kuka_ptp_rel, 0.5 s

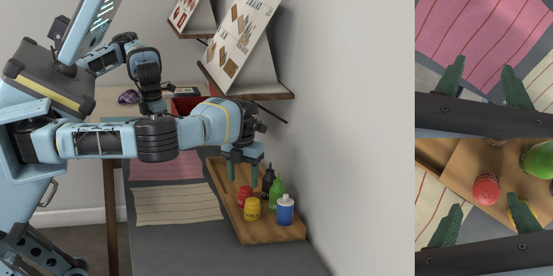R joints 133 36 -102 81 101 -80 -5, 613 -213 118, 8 9 -99, 75 -66 0, 62. L joints 140 43 -99 130 -84 87 -74, 405 165 136, 12 6 -99, 35 -94 -1, 50. Torso joints 353. Base. Camera 259 -1633 798, 16 92 -35, 99 -17 1

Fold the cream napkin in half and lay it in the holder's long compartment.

R: PTP_REL {A1 2.04, A2 1.82, A3 1.70, A4 4.20, A5 1.69, A6 -4.81, A7 -9.48}
L: PTP_REL {A1 -0.83, A2 -9.85, A3 -1.03, A4 -7.80, A5 3.34, A6 -1.71, A7 20.10}
